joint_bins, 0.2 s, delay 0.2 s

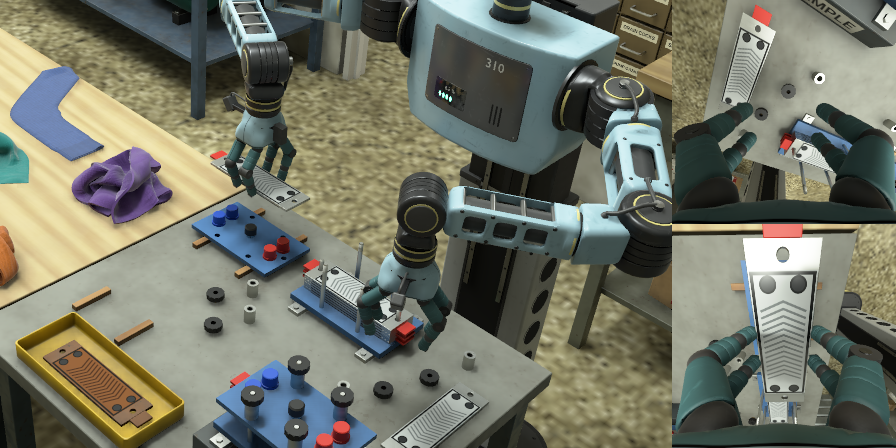R joints 88 71 -91 130 -92 88 59, 371 -238 138, 0 1 -100, -100 0 0, 53, tips 19 -35 131, 19 35 131, -19 35 131, -19 -35 131. L joints 81 45 -81 100 -96 93 -10, 487 180 137, 1 -1 -100, 44 -90 1, 64, tips 19 40 127, 19 -39 128, -19 -40 128, -19 39 128. Torso joints 744. Base. Camera 1441 819 1125, -63 -52 -58, -68 73 9

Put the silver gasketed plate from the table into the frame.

128 128 128 128 128 128 128 87 128 128 128 128 128 128 128 128 128 128 128 128 117 138 123 127 119 114 92 151 128 128 128 128 128 128 128 128 128 128 128 128 128 128 128 128
